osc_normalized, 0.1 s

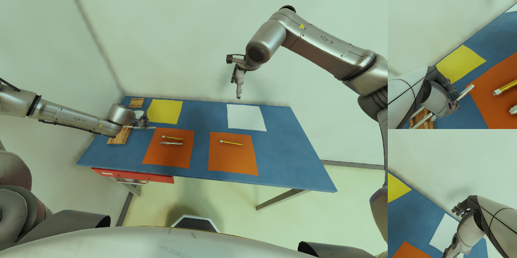R 670 -124 465, 0 0 -100, 100 0 0, 104, tips 9 -10 133, 25 112 135, 6 113 135, -11 113 131. L 607 353 206, -1 0 -100, -100 -1 1, 7, tips 16 -37 134, 25 -60 135, 6 -60 135, -11 -58 131. Base. Head 6 50. Camera 133 10 796, 64 7 -77, 11 -99 0

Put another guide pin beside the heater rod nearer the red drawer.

[0.000, -0.002, 0.000, 0.000, 0.000, 0.000, -1.00, 0.000, 0.000, 0.000, 0.000, 0.000, 0.000, 0.000, 0.000, 0.000, 0.000, 0.000, 0.000, 0.016, -0.140, -0.003, 0.000, 0.001, -0.023, 1.00, 0.000, 0.000, 0.000, 0.000, 0.000, 0.000, 0.000, 0.000, 0.000, 0.000, 0.000, 0.000, 0.000, 0.000, 0.000, 0.000, 0.000]
